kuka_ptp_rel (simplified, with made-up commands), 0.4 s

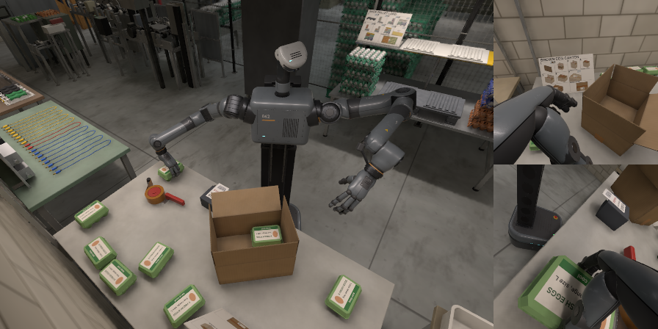R joints -46 42 42 83 84 -85 -112, 45 -660 48, -13 -22 -97, 51 82 -25, 90, tips 17 -10 122, 28 96 125, 6 97 125, -17 97 121. L joints 38 107 -28 125 129 -50 23, 478 228 409, -28 -47 -84, -94 32 13, 96, tips 17 13 122, 29 -105 124, 6 -107 125, -18 -107 121. Torso joints 745. Base. Camera 1135 -10 1154, -72 -11 -68, -12 99 -4

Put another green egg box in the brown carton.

R: PTP_REL {A1 -3.42, A2 0.93, A3 4.33, A4 6.61, A5 2.55, A6 -4.07, A7 6.07}
R: GRIP(74.6)
L: PTP_REL {A1 -0.11, A2 0.07, A3 -0.06, A4 -0.20, A5 0.26, A6 0.01, A7 -0.39}
